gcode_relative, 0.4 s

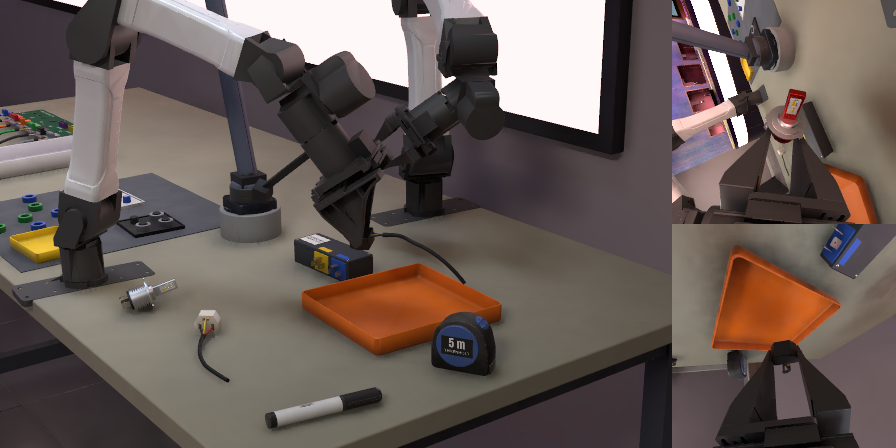R 372 -16 959, 32 48 -82, -70 70 14, 31. L 169 133 991, -37 -74 -57, 48 37 -79, 29. Camera 1586 -726 1441, -83 46 -32, 49 87 -2

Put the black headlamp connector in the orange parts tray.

T1 G91 G1 X9.9 Y-6.5 Z-39.0 A-5.1 B-6.2 C8.9 S21.2
T2 G91 G1 X0.0 Y0.0 Z0.0 A0.0 B0.0 C0.0 S18.5
